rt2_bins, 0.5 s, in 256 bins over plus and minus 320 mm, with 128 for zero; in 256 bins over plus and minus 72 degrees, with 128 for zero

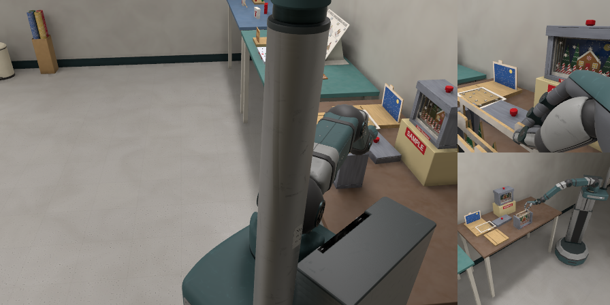R 375 -780 194, 58 -40 -71, -26 -92 30, 0, tips 21 40 125, 20 54 124, 7 49 122. Base. Camera -279 443 974, 63 -55 -54, -66 -75 0

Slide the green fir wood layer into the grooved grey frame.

0 128 128 119 128 128 128 255 128 124 130 128 130 129 128 130 129 128 128 128
